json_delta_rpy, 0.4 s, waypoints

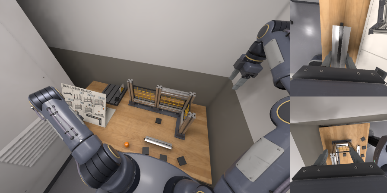R 567 -279 491, 0 0 -100, -100 0 0, 70. L 243 646 17, 0 0 -100, 100 -1 0, 40. Base. Camera 47 26 838, 63 20 -75, 31 -95 0

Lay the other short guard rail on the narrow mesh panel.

{"left": {"position": {"x": 2.0, "y": -10.6, "z": 57.7}, "rotation": {"roll": -0.1, "pitch": -0.3, "yaw": -1.0}, "grip": 0.01}, "base": {"forward": -0.1, "left": 0.1, "turn_left": 0.0}}
